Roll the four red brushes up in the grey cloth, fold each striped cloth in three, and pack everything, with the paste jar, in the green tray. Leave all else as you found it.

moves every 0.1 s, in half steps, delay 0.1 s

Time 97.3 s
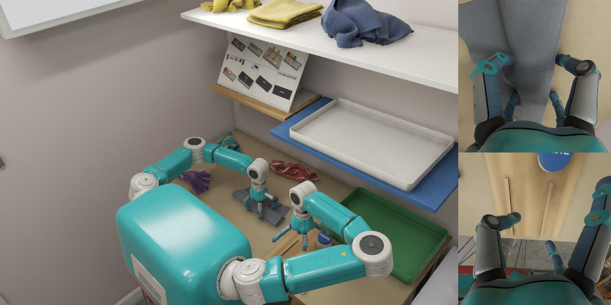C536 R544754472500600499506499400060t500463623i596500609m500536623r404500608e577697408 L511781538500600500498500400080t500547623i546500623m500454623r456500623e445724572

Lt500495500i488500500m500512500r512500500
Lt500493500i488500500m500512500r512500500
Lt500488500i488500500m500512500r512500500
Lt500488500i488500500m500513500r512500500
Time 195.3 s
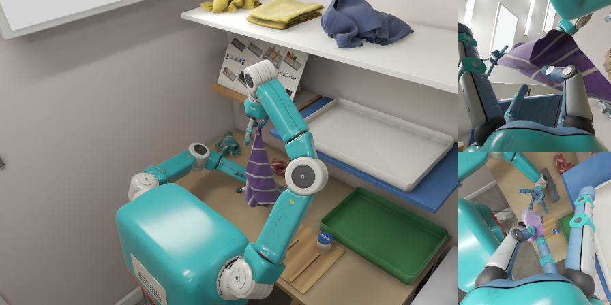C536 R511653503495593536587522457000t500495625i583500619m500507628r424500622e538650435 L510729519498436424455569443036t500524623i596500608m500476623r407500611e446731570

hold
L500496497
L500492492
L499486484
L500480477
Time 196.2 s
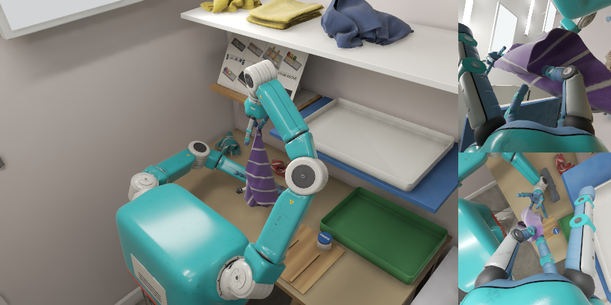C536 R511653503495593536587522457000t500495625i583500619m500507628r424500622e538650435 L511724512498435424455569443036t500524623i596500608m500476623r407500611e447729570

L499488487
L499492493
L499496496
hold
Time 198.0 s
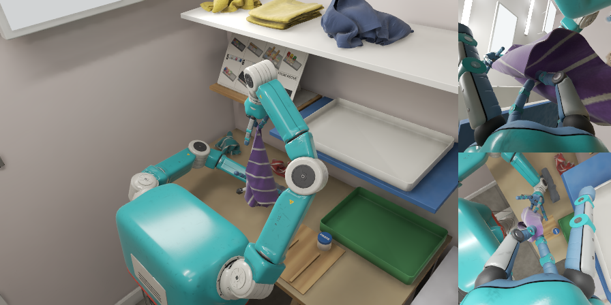C536 R511653503495593536587522457000t500495625i583500619m500507628r424500622e538650435 L511722511498435424455569443004t500510623i596500608m500492624r407500611e447728570

Lt500495500m500507502
Lt500494499m500508500
Lt500493499
L501496507t500493499
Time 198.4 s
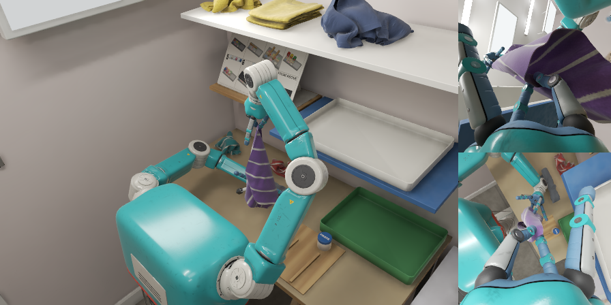C536 R511653503495593536587522457000t500495625i583500619m500507628r424500622e538650435 L511722511498435424455569443000t500506625i596500608m500494628r407500611e447728570

L504496518t500490494i499500501m500517492r497500498
L504494530t500483489i495500504m500528484r500500499
L501492538t500478484m500536476r503500503e496490504
L494492537t500478485i495500504r505500504
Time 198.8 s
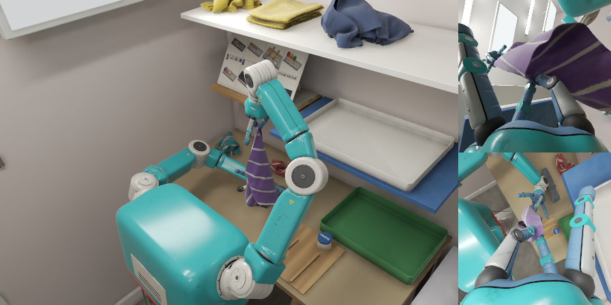C536 R511653503495593536587522457000t500495625i583500619m500507628r424500622e538650435 L512722516498435424455569443000t500507625i594500610m500496627r407500611e447727570

L490494530i495500504r505500504
L490496521i495500504r505500504
L491494514i494500504r506500504
L494496506i494500504r506500504
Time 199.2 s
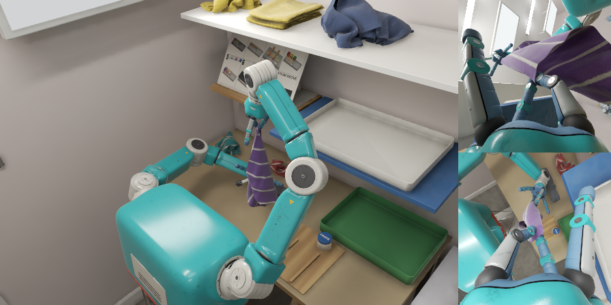C536 R511653503495593536587522457000t500495625i583500619m500507628r424500622e538650435 L510721522498436424455569443000t500507625i588500615m500497626r412500615e444726572

Li494500504r504500502
Li494500503r504500502
Li494500503r503500502
Lr504500502
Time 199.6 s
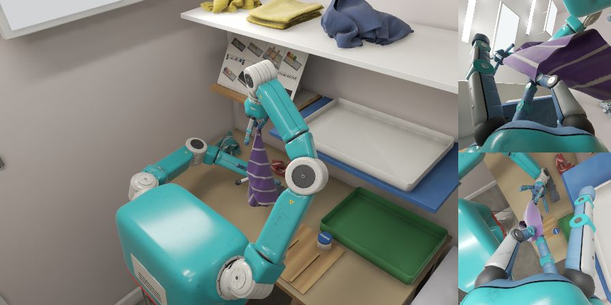C536 R511653503495593536587522457000t500495625i583500619m500507628r424500622e538650435 L510721522498436424455569443000t500507625i581500619m500497626r418500619e444726572

Li495500502
Lr502500501
Lr502500501
Lr502500501
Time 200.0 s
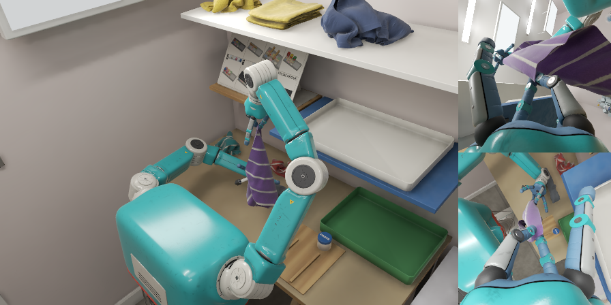C536 R511653503495593536587522457000t500495625i583500619m500507628r424500622e538650435 L510721522498435424455569443000t500507625i576500621m500497626r421500621e444726572

hold
hold
Lr501500500
hold
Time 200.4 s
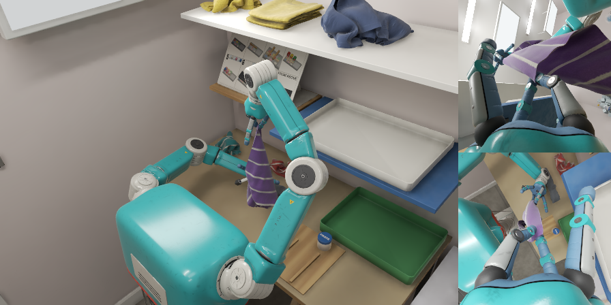C536 R511653503495593536587522457000t500495625i583500619m500507628r424500622e538650435 L510721522498435424455569443000t500507625i575500622m500497626r423500622e444726572

Lr501500500
hold
hold
hold
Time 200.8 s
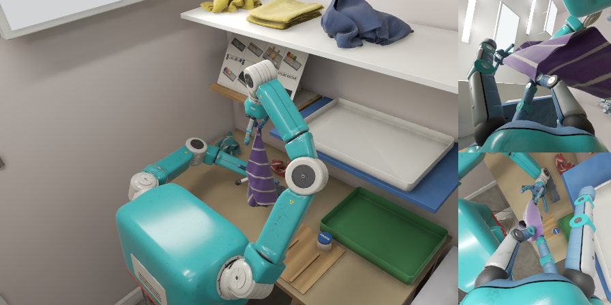C536 R511653503495593536587522457000t500495625i583500619m500507628r424500622e538650435 L510721522498435424455569443000t500507625i575500622m500497626r424500622e444726572

hold
hold
hold
L497498500
R497500497500498500500 L496496501504494496500
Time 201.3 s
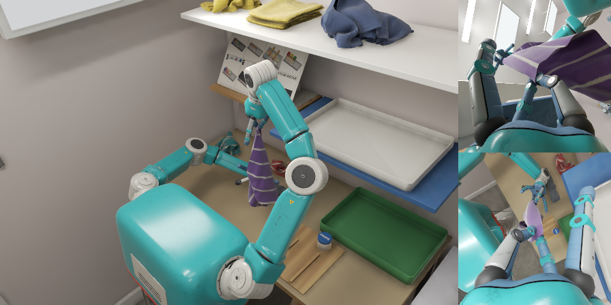C536 R511653503495593536587522457000t500495625i583500619m500507628r424500622e538650435 L510721522498436424455569443000t500507625i575500622m500497626r425500622e444726572

R497502497499494499500 L493496504509488492500
R497506497497490497500 L489494505512482489500
R497510497499488496500 L486494508513476485500
R499510496499486496500 L486494508516474482500
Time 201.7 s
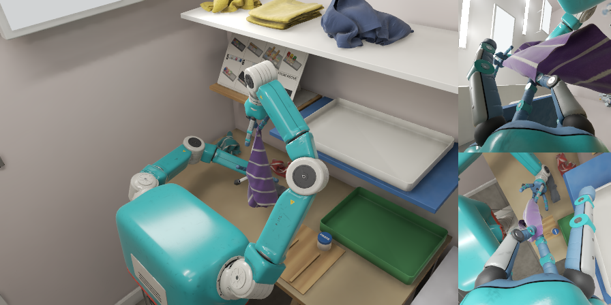C536 R511655503494594535590520461000t500495625i583500619m500507628r424500622e539651435 L508721523502441420466575444000t500507625i575500622m500497626r425500622e439723575

R499510496497486497500 L486494508516474482500
R499510496497488497500 L484494507516474482500
R497510497499488496500 L484494507517474483500
R499510496499488496500 L486494508517474483500e462474515
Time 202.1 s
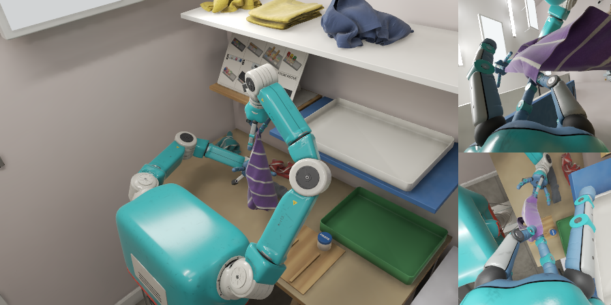C536 R511658502493594533594517470000t500495625i583500619m500507628r424500622e541653436 L506720525512450414488585449000t500507625i575500622m500497626r425500622e430720579

R499510496497488497500 L487494507514476483500
R500510497497486497500e504502496 L487494507514476483500
R497510497499486496500e503498492 L486494508516474482500m500532478
R496508496499488496500e503498492 L484494507517474483500
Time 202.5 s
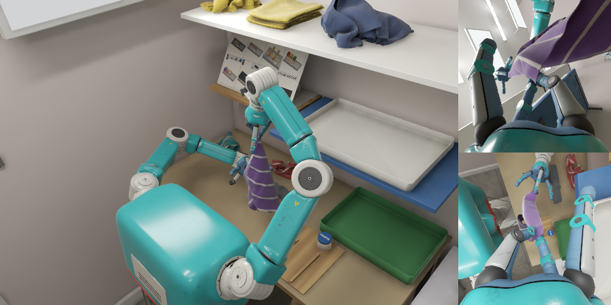C536 R511661502493595531597514479000t500495625i583500619m500507628r424500622e542653435 L503720527523458412508591459000t500507625i575500622m500497626r425500622e422715581

R499510496499488496500e504500493 L484494507517474483500
R500510497499488496500 L484494507516474482500
R499512496497486497500 L486496505514476483500
R497512497497486497500 L486496508516476485500
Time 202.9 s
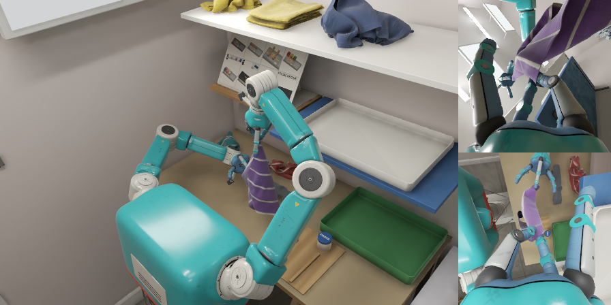C536 R511663501493596529599511488000t500495625i583500619m500507628r424500622e543654434 L500719529535465413527593474000t500507625i575500622m500497626r425500622e412713583

R499512496500488497500 L486494508519476485500
R499514496500488497500 L483490508523482486500
R499516496497486497500 L481490507528488489500
R499516496497486497500 L480490508533494494500
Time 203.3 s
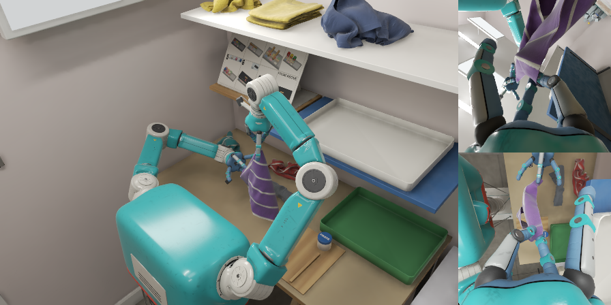C536 R511667501492596527600509498000t500495625i583500619m500507628r424500622e545656435 L497719531545475415539592494000t500508625i575500622m500497626r425500622e403709583

R496516496499488499500 L480488508534496495500
R499516496499488499500 L481488507534496495500
R499516496499486496500 L481488507534496495500
R497514497499486496500 L480488508534494495500
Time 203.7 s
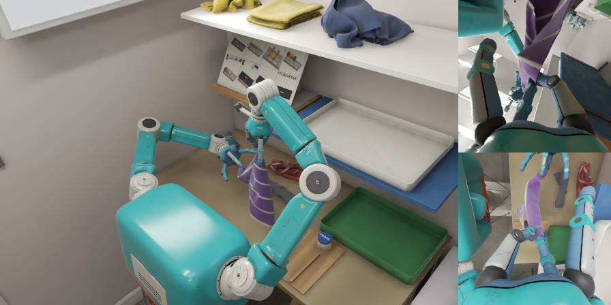C536 R511671500491597525599507508000t500495625i583500619m500507628r424500622e547658435 L494717533548495412543589518000t500508625i575500622m500498626r425500622e396700581

R497516497499488499500 L480488508534494495500
R499516496499488499500 L480488505535496496500
R499516496500486497500 L481490507534496495500
R496516496499486496500 L481490507534496495500
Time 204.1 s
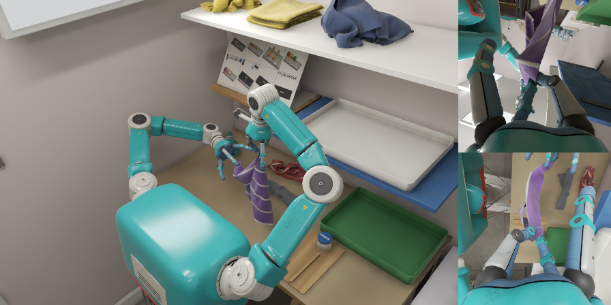C536 R510675500491597523598505518000t500495625i583500619m500507628r424500622e550660436 L490716535552516416544579542000t500508625i575500622m500498626r425500622e389694578

R496516496497486497500 L480488508534494495500
R499516496499488499500 L479488507534494495500
R499516496499488499500 L480490505534496495500
R499518496497486497500 L480490505534496495500
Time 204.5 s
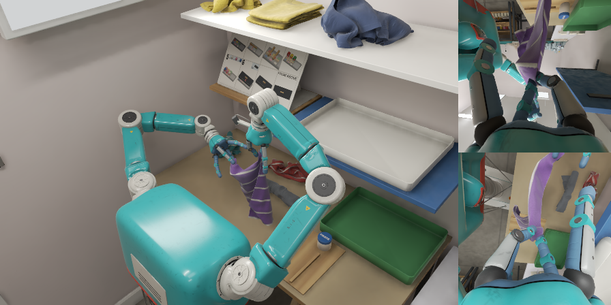C536 R510680499491597521596503527000t500495625i583500619m500507628r424500622e551662436 L486714537556535425545564563000t500508625i575500622m500498626r425500622e382689575

R497518497497486497500 L481488507535496496500
R497520497500486497500 L480488505534500501500e481476483
R499520496501488499500 L479488504531506503500
R499522496499488499500e510508496 L480488505531512506500
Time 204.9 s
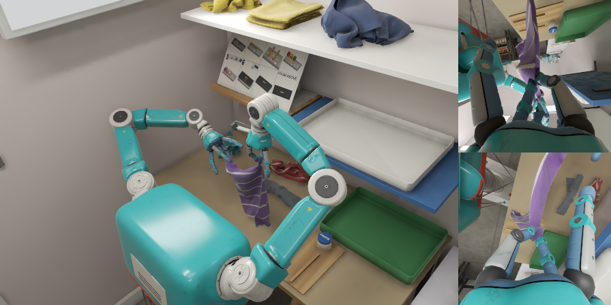C536 R510684499491598519593502537000t500495625i583500619m500507628r424500622e553665437 L482713539557552437545545577000t500508625i575500622m500498626r425500622e378684571

R497522497499486499500 L480488505530514510500
R497524497499486499500 L480488505530516510500
R500524497500486500500 L480486505528516512500
R497522497500486500500 L480486505528516512500
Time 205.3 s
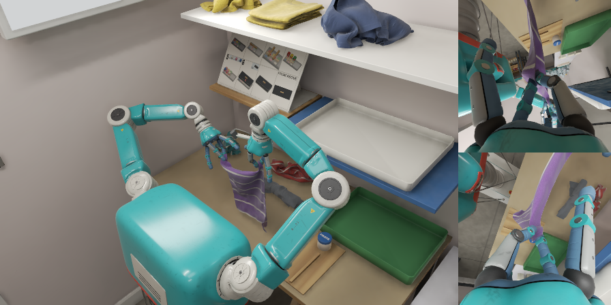C536 R510690498490598517589501546000t500496625i583500619m500507628r424500622e556668437 L477711541546569445551531581000t500508625i575500622m500498626r425500622e380680570

R497522497499488499500 L482486504530516510500
R497522497499488499500 L480488502530516510500
R497524497499486499500 L479488504528516512500
R497524497499486499500 L482486504528516512500
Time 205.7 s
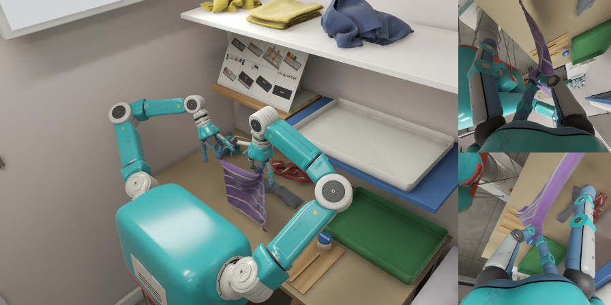C536 R510696498489598515584501555000t500496625i583500619m500507628r424500622e558671438 L473709542533584457558518580000t500508625i575500622m500498626r425500622e383676570

R497522497499488499500 L480488502528516512500
R499522496500486497500 L480488502528516512500
R499522496501486499500 L479488504528516512500
R499522496500488500500 L482490504527514510500
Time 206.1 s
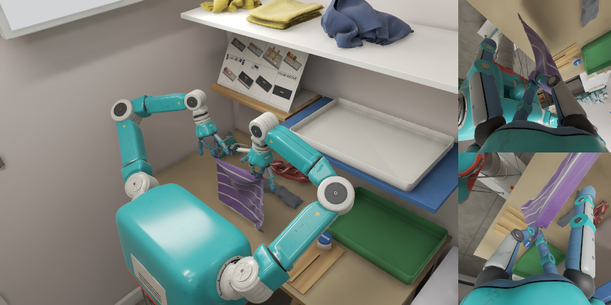C536 R509701498489598514577500563000t500495625i583500619m500507628r424500622e559674439 L468707543521594472566507575000t500508625i575500622m500498626r425500622e387672568

R500518497499490499500 L483490503522512509500
R499512499499492499500 L486492503518510507500
R500508497499496499500 L489494503513508504500
R501502496499498499500t500521486 L493496501506504503500
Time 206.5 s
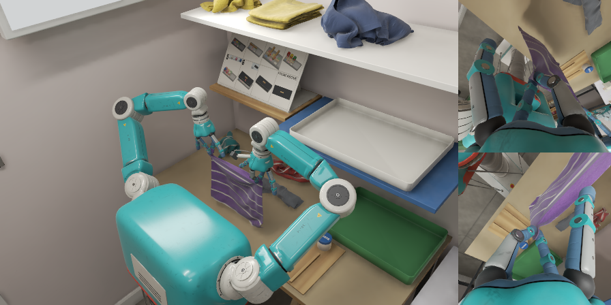C536 R509705498488598513573500569000t500496625i583500619m500507628r424500622e560677440 L465706544513598486572500570000t500508626i575500622m500498626r425500622e389670567

hold
hold
hold
hold
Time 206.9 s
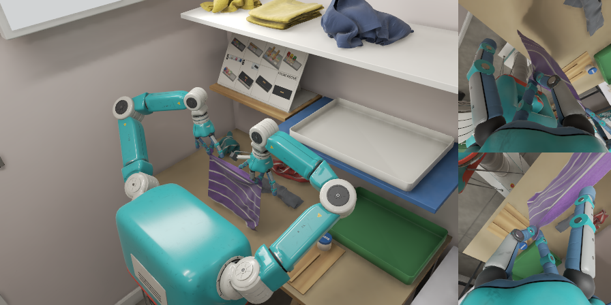C536 R509706498488598513572500569000t500496625i583500619m500507628r424500622e560677440 L465705544512598487573500569000t500508626i575500622m500498626r425500622e389670567

hold
hold
hold
hold
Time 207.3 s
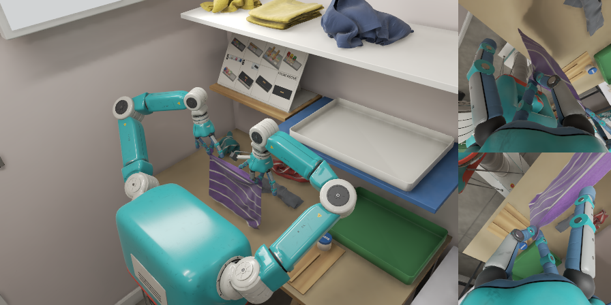C536 R509706498488598513572500569000t500496625i583500619m500507628r424500622e560677440 L465705544512598487573500569000t500508626i575500622m500498626r425500622e389670567

hold
hold
hold
hold
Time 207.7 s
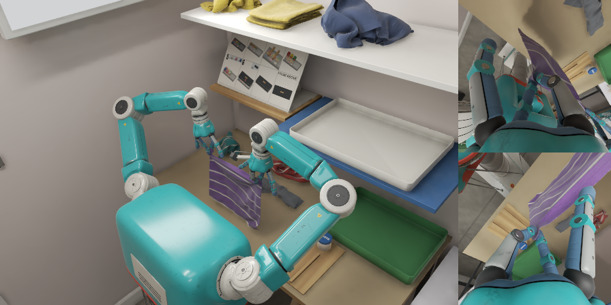C536 R509706498488598513572500569000t500496625i583500619m500507628r424500622e560677440 L465705544512598487573500569000t500508625i575500622m500498626r425500622e389670567

hold
R503500497 L497500503
R504512499 L499512501e497498497
R504526501499502496500 L501528501503500500500
R508540506500502494500 L504542501
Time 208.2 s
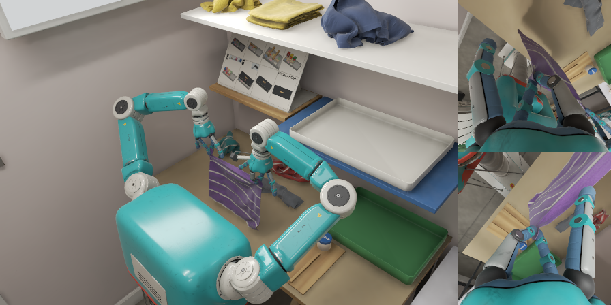C536 R509708498488598513572500569000t500496625i583500619m500507628r424500622e561678440 L465708544512598487573500569000t500508625i575500622m500498626r425500622e389670567

R513550510500502492500 L507552504504498499500
R521550519502502490500e506514503 L514554512506498497500t500476485
R528544523504502490500 L519550517507498496500
R531540526506502489500 L525546523510498493500
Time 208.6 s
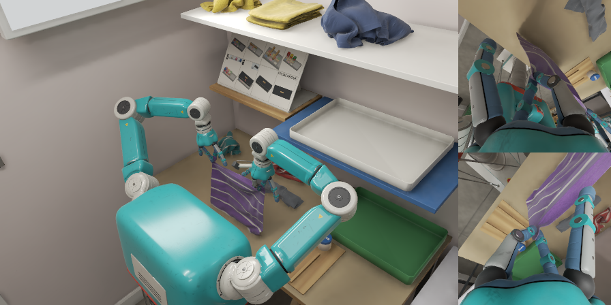C536 R512718502494599514573495569000t500496625i583500619m500507628r424500622e562682441 L468719546514599491572496569000t500508626i575500622m500498626r425500622e391672569

R533542526507504487500 L529542527511498492500
R533542529507504487500 L531542529510498493500
R535540528507502490500 L531542529509498492500
R535540528507502490500 L531542529510498490500
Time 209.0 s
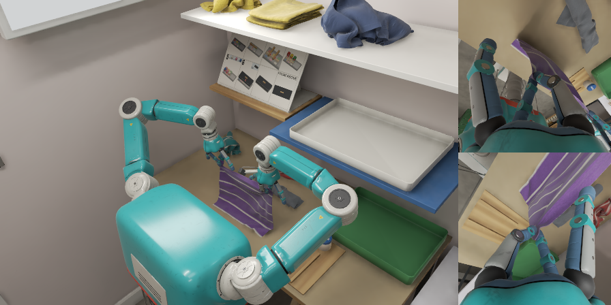C536 R519728508502598520573485567000t500496625i583500619m500507628r424500622e564687442 L475728552519598499571487569000t500508626i575500622m500498626r425500622e394675571

R535540528509502489500 L529542527510498490500
R533540529509502489500 L529542530509498492500e517506506
R533540529506504489500 L529540530509496492500e520508506
R535540528506504489500 L531540529510496490500e520512509
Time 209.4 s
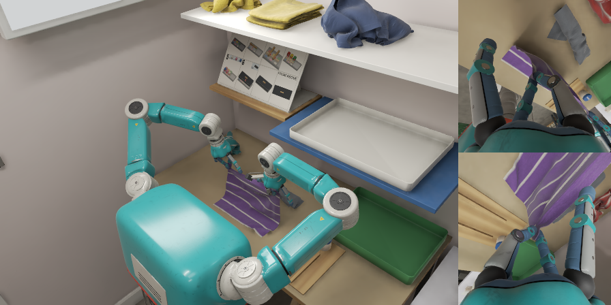C536 R526737515509596526572476565000t500496625i583500619m500507628r424500622e564691444 L482737559525597507569478569000t500508626i575500622m500498626r425500622e399677573

R533542526507502490500 L528542529510498490500
R533542526507502490500 L528542529509498492500
R533542526507502490500 L528544529509498492500
R535542528507502490500 L528544529509498492500
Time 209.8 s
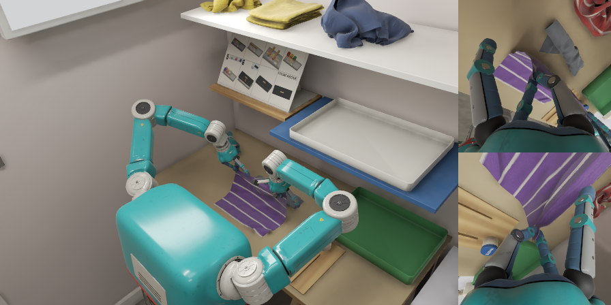C536 R533747522515594530571468563000t500496625i583500619m500508628r424500622e565697446 L489746566531594514566468568000t500508626i575500622m500498626r425500622e404680575

R533544526507502490500 L528544529509498492500
R533544526509504489500 L528544529509498492500
R533542526509504489500 L528544529509498492500
R531536523506502492500 L525540526509498492500
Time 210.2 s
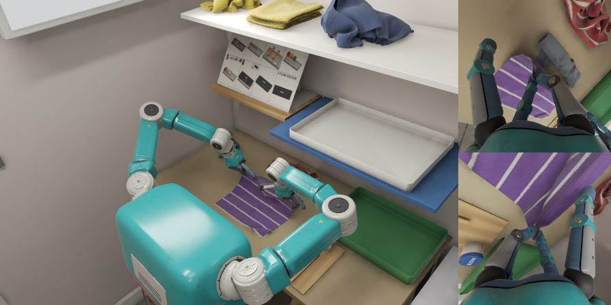C536 R540757528522591536569460560000t500496625i583500619m500508628r424500622e565702448 L496756572536591520564460566000t500508626i575500622m500498626r425500622e409685577

R527532519506502492500 L521534522507498493500
R521524516504502493500 L514526517506498494500e516508502
R515516510503502494500 L508518511504498496500e510506502
R510506504 L503508506
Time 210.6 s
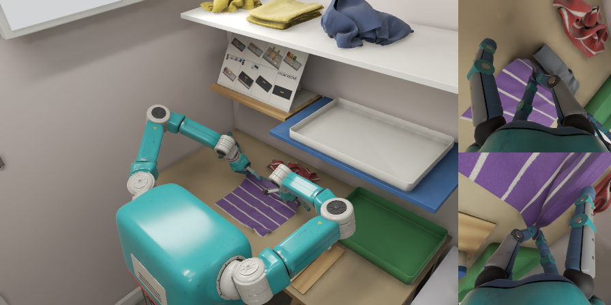C536 R545763533526588539567454558000t500496624i583500619m500508628r424500622e565706449 L500763576540588525561454564000t500508626i575500622m500498626r425500622e413688578

hold
hold
hold
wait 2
R497498491 L493502498
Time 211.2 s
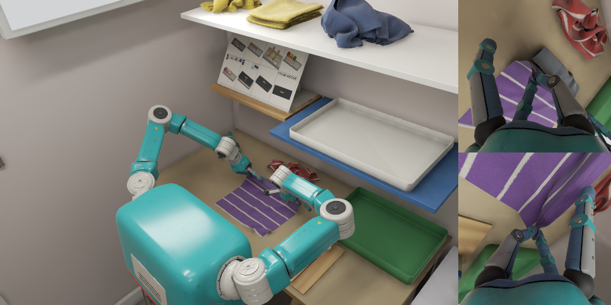C536 R545764533527588539567453558000t500496624i583500619m500508628r424500622e565706449 L501764577541588526561453564000t500508626i575500622m500498626r425500622e413688578

R489500486 L489508494
R483504480 L483514488
R479508476 L480518485
R478512474 L480518485
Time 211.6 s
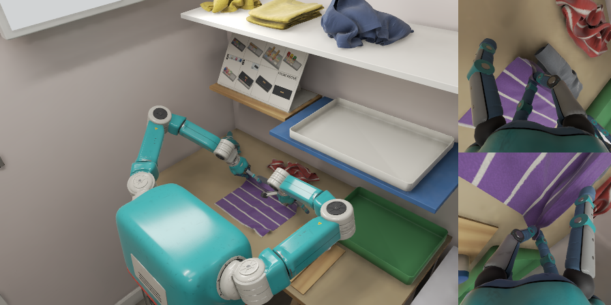C536 R542765530527588539567453558000t500496624i583500619m500508628r424500622e565707449 L499766575541588526561453564000t500508626i575500622m500498626r425500622e413689579

R479516476499502499500 L480520485
R481518477 L480522485501498501500
R481522480499502496500 L480522485504498501500
R482524481499502493500 L483524486506500500500
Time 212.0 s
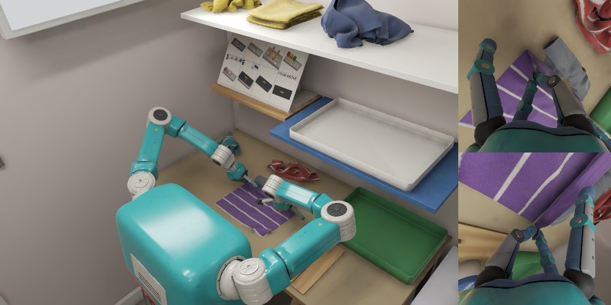C536 R537770525529588539566453558000t500496624i583500619m500508628r424500622e565708449 L495771571540587527561452563000t500508626i575500622m500498626r425500622e412691579

R485524481499502493500 L483524488506500500500
R486522483497502494500 L485522490504498501500
R489520486497502494500 L487518490e508504500
R493518490 L490516493501500501500
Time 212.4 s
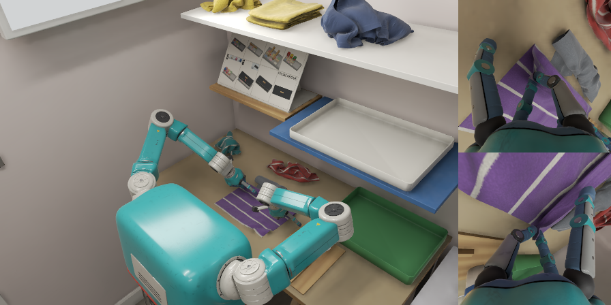C536 R534775522532587538565451558000t500496624i583500619m500508628r424500622e564711451 L493776569540587530561450562000t500508626i575500622m500498626r425500622e414694580

R497512491 L492510497
R500504494 L493506498
L494502500500498500500
hold
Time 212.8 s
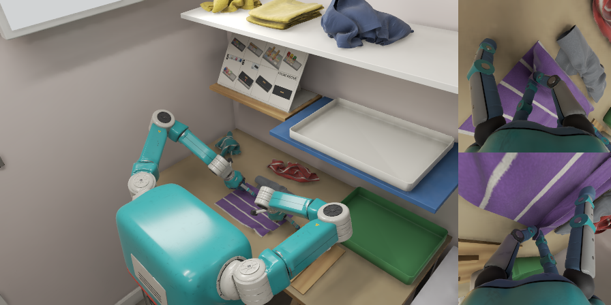C536 R533777522533587538564450558000t500496624i583500619m500508628r424500622e564712451 L493777569540586531561450561000t500508626i575500622m500498626r425500622e414694580

hold
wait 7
R503496497501496499500 L493496501500504500500
R501494496501492499500 L489496503499508499500
R502492493501488499500 L482494504499512499500
